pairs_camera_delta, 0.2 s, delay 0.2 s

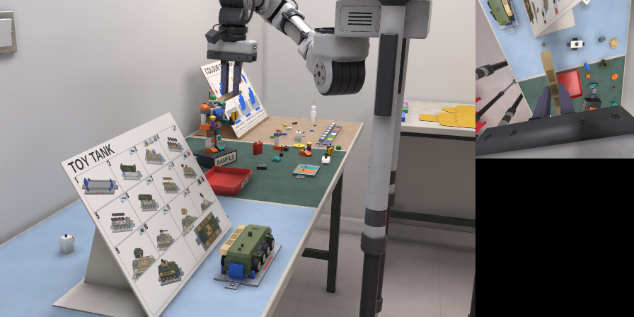R -18 -166 1344, -5 95 30, -94 -14 30, 16. Base. Camera 520, 1 -96 -28

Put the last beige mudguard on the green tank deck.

position x=+28 y=+70 z=-108 rotation rx=-0.4 ry=-0.5 rz=+0.0 grip=-3 | base forward=+0 left=+0 turn_left=+0.0
